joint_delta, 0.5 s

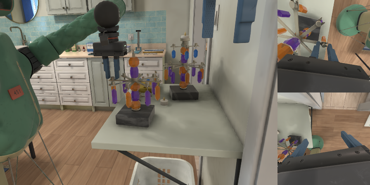R joints -24 133 33 93 128 -89 24, 731 -447 325, 0 0 -100, 0 -100 0, 110. L joints 120 24 -95 122 -64 83 -17, 517 -68 171, 1 1 -100, -93 36 0, 25. Torso joints 475. Base. Camera 552 -799 345, 8 94 -32, 99 -9 -4

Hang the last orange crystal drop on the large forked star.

L507505511493513514492501 B500500500
